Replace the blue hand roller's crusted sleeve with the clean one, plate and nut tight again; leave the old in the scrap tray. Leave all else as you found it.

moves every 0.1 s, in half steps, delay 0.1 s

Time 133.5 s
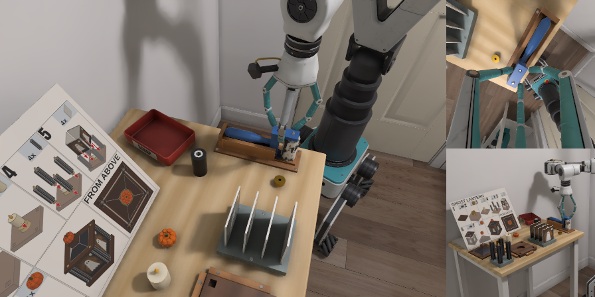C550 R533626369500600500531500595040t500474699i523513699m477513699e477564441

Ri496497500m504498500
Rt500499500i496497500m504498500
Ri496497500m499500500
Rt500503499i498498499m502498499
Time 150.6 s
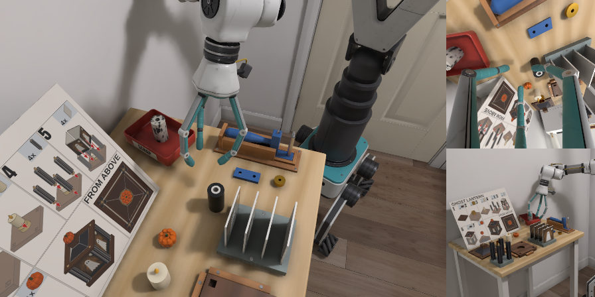C550 R490624347484594470539478410058t500464700i530518699m470517699e472574455

R535502431509434520500
R527502448503460512500
R518502468
hold
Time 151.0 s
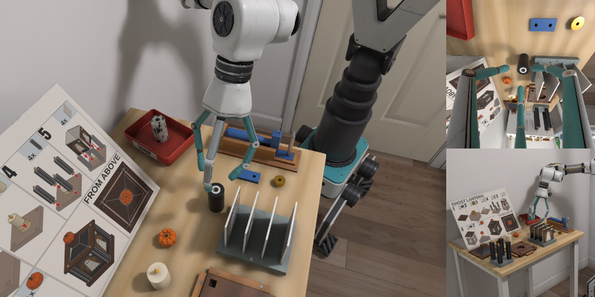C550 R495624335485594470570489430058t500464700i530518699m470517699e476571443

R505498498500498500500
R503498501
hold
hold
R502514499
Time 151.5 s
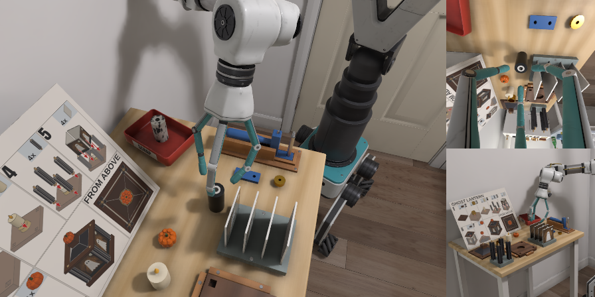C550 R496625334485594469572489431058t500464700i530518699m470517699e476571442

R502530499
R500546500
R500550500
R503546501
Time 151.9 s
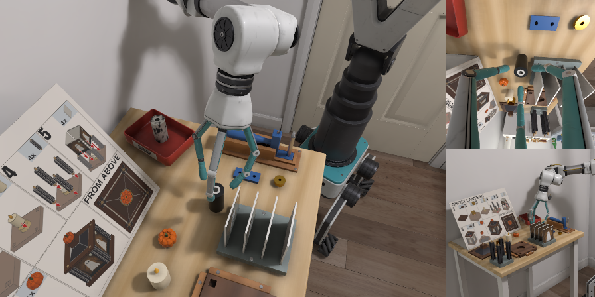C550 R495630334485594469572489431058t500464700i530518699m470517699e477574442

R502536499
R502522499
R503510501
hold
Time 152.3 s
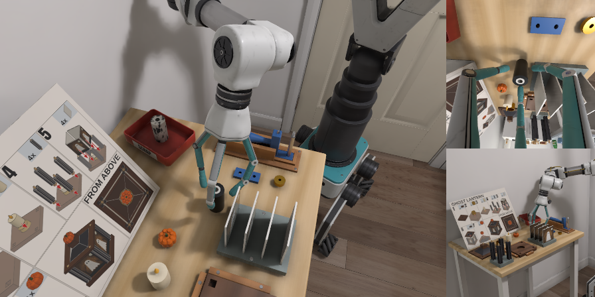C550 R495637334485594469572489431058t500464700i530518699m470517699e477578443

hold
hold
Rt500503500i498499500m502499500
Rt500505500i496498500m504498500
Rt500505500m504498500
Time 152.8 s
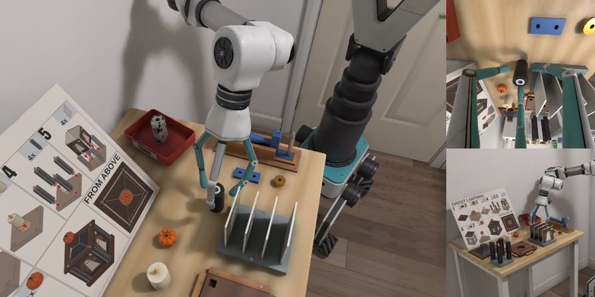C550 R495637334485594469572489431055t500466700i529517699m470517699e477578443

Rt500505500i496498500m504498500
Rt500505500i496498500m504498500
Rt500505500i496498500m504498500
Rt500505500i497498500m504498500
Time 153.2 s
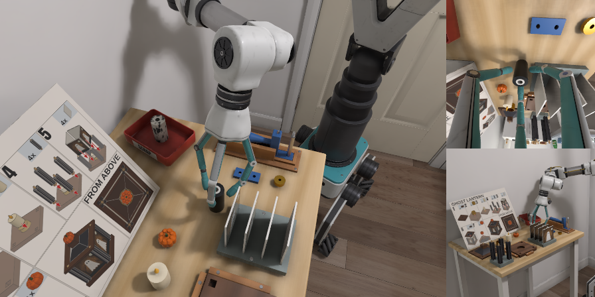C550 R495637334485594469572489431043t500473700i524514699m476514699e477578443

Rt500505500i497498500m504498500
Rt500505500i497498500m504498500
Rt500505500i497498500m500499500
Rt500500499i497498501m499500500
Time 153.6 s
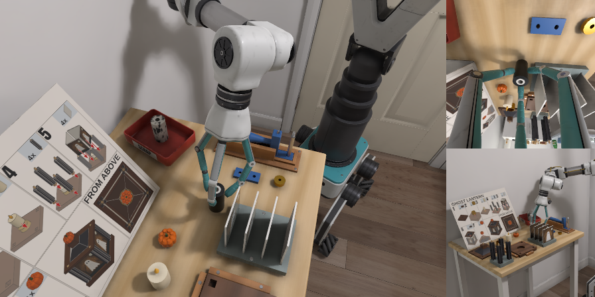C550 R495637334485594469572489431035t500478700i521512699m479513700e477578443

Rt500503499i498498500m504497499
Rt500507498i493496498m511494497
Rm510494497
R502494499t500508498i492495497m510494497
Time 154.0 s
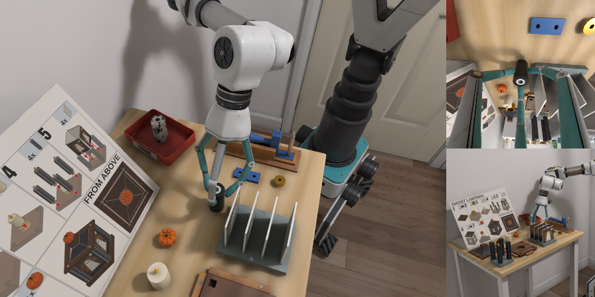C550 R495637334485594469572489431033t500479699i520512700m480512699e477578443

R502478499t500508498i491495497
R502454499
R502422499500502500500
R507398501502506499500e500446487
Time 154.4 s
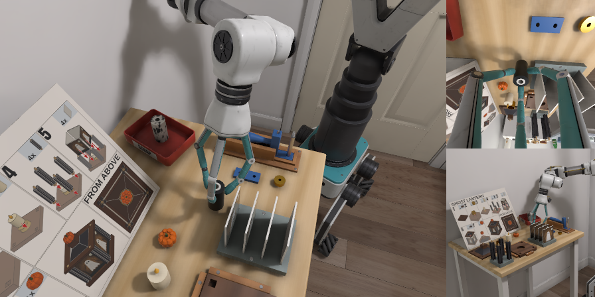C550 R495632334485594469572489431032t500480699i520512699m480512699e477576443

R517382508506514499500
R532382516512524497500t500509497i489494496m511493496
R560408534515532495500t500510497i488493496m513492496
R586442553517538494500t500511497i487492495m514491495e517454466
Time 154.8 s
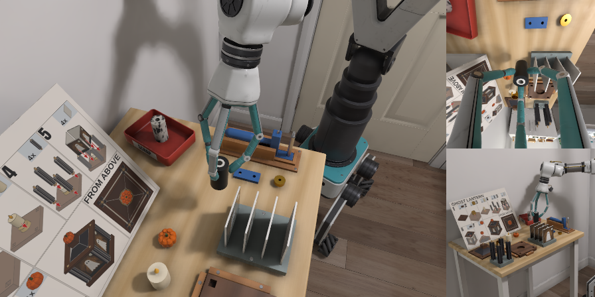C550 R498614336484595474565490424031t500480699i519512699m480512699e477566439

R607472566518540496500t500510497e519438469
R612488572519542498500i486492495e520418476
R611496570520542500500m514492496e524408476
R603500567520542500500e530414473
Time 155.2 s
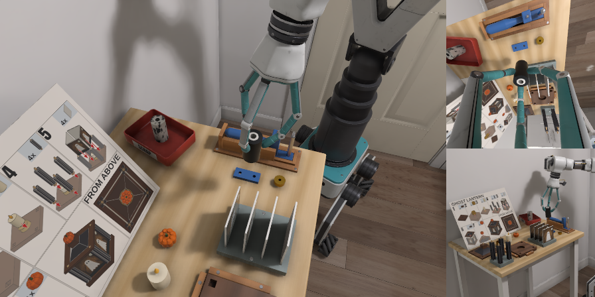C550 R515609348482598488545498411031t500480699i519512699m480512699e481556434

R587500557518538501500e533424472
R569500545514532502500e529438478
R544500528510522502500e522456486
R522498514
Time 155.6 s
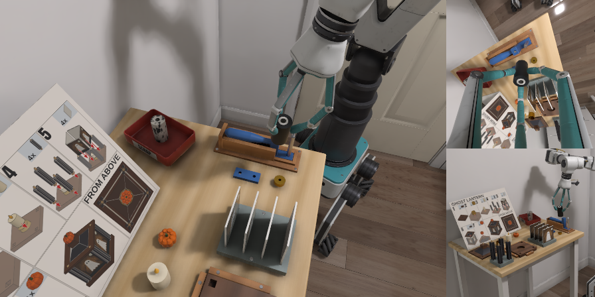C550 R529610358479598501524507403031t500480699i519512699m480512699e486542428

Rt500506499i491495497m510495498
R503498501501500497500
Rm511495497
Rt500507498
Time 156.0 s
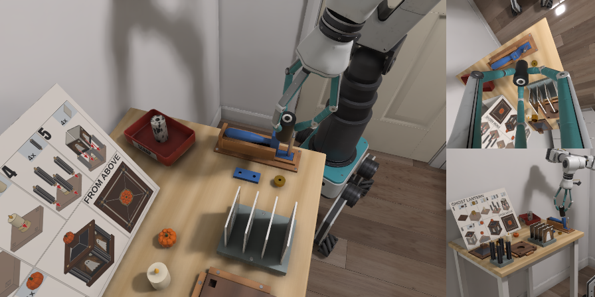C550 R531610359480598504521508403032t500480699i519512699m480512700e488538428

R509498505
R518500511
R529500520
R538502526498500501500
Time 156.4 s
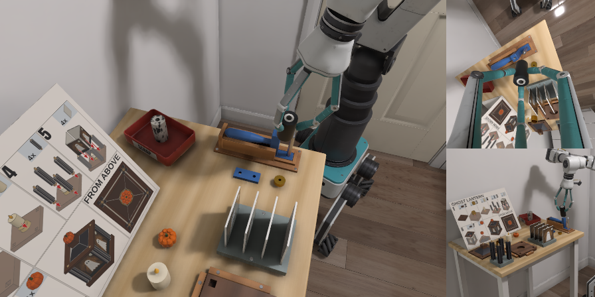C550 R532610360480598504522508403032t500480699i520512699m480513699e488539428

R538506525
R528514518498498501500
R515518509
R508520503
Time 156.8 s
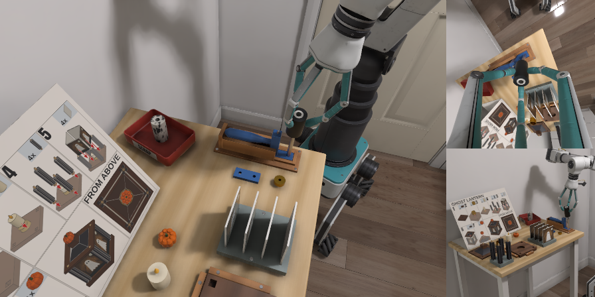C550 R537611364480598502522507403032t500480699i520512699m480513699e488539427

R504518500
R504516498
R503516501498500501500
R504516505496500502500
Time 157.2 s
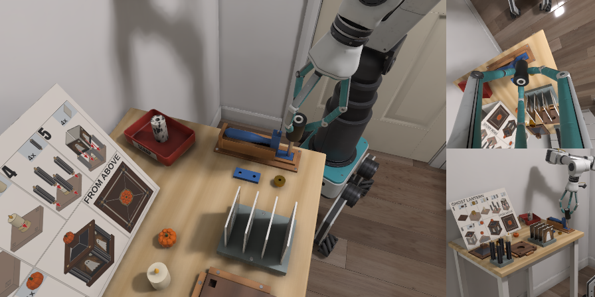C550 R537615364480598502523507403032t500480699i520512699m480513699e488541427

R505514506494500501500
R504508505
hold
hold
